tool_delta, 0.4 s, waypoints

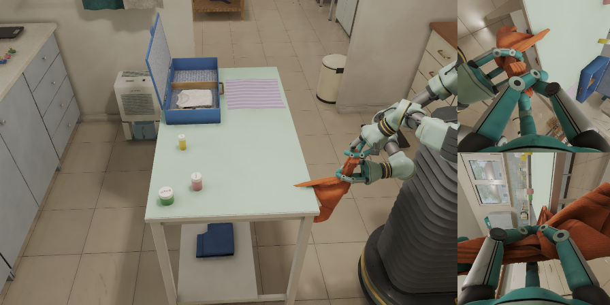R 407 966 971, -100 10 -3, 10 86 -50, 0, tips 0 -9 143, 4 0 144, -7 -1 145. L 424 861 971, -52 84 17, -84 -47 -26, 22, tips 0 -13 139, 1 18 140, 25 -8 133. Base. Camera 1855, 0 66 75, 100 1 0

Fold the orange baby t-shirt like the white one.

R500506482498499500535t500522485i469484469m535485467 L499499493500501500528t500487487i467500472m506527481 B500500500
